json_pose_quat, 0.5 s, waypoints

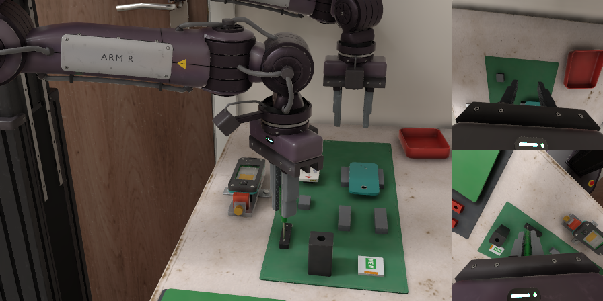R 381 -128 71, 0 0 -100, -66 75 0, 13. L 470 215 65, 0 0 -100, 100 1 0, 42. Base. Camera 464 -847 496, -20 88 -42, 98 21 -4
{"right": {"position": [0.381, -0.128, 0.071], "rotation": [0.002, 0.352, -0.936, 0.000], "gripper": 0.013}, "left": {"position": [0.470, 0.215, 0.065], "rotation": [0.001, -0.705, -0.709, 0.000], "gripper": 0.042}, "base": [0.000, 0.000, 0.000]}

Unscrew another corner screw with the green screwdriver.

{"right": {"position": [0.382, -0.128, 0.071], "gripper": 0.000}}
